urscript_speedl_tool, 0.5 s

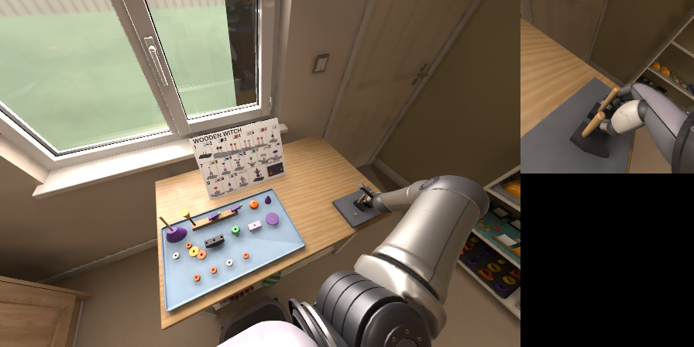R 487 681 434, -16 93 34, 90 -1 44, 19, tips 12 23 104, 19 55 105, 5 55 105, -9 36 47. Base. Head -23 49. Camera 719, 0 75 66, 100 0 0

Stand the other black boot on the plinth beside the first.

speedl(in_tool([-0.006, -0.001, -0.013, 0.00, 0.00, 0.00]), a=5)
rq_move(172)
set_thumb([-0.002, -0.035, 0.008])
set_index([0.002, 0.021, 0.003])
set_middle([0.001, 0.021, 0.007])
set_ring([0.000, 0.000, 0.000])
set_base([0.000, 0.000, 0.000])
set_head([0.00, 0.00])
